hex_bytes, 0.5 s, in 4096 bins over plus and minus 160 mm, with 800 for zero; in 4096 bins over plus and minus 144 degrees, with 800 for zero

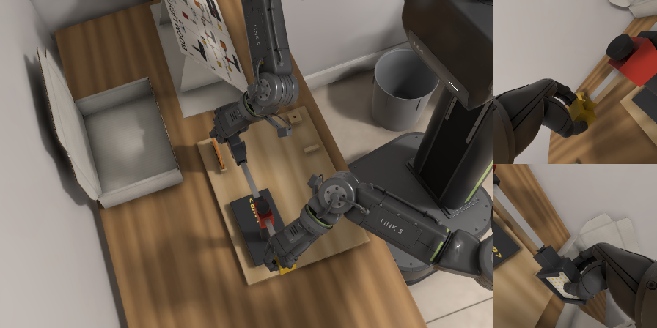R -115 1094 640, -11 95 28, -93 0 -36, 21, tips 12 22 104, 19 55 105, 4 55 105, -8 35 47, -18 35 43. L -6 1105 352, -8 95 -30, 91 19 37, 29, tips 13 -17 104, 20 -59 105, 5 -59 105, -8 -36 47, -19 -35 42. Base. Camera 1289, -6 89 46, 100 7 0

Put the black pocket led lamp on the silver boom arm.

96C80078D800800800EDC8008008008008008008008008008008008008008008007FC800803800800800D11800800800800800800800800800800800800800800800800800800
